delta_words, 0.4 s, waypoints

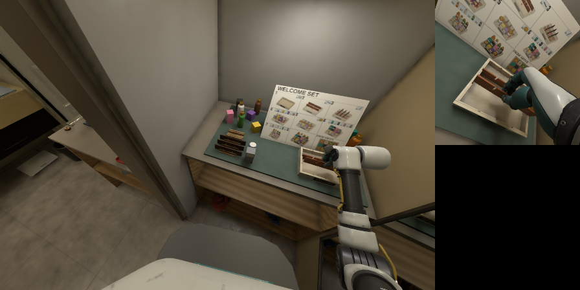R 496 568 371, -1 100 2, 37 -2 93, 0, tips 14 39 124, 23 54 125, 5 53 125, -10 43 56, -22 42 51. Base. Camera 658, -1 76 65, 100 1 0

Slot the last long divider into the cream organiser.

R down 3 near 1 tipaway 2 ccw 1t500513495i499493497m500493496r500500500l500500500 B500500500
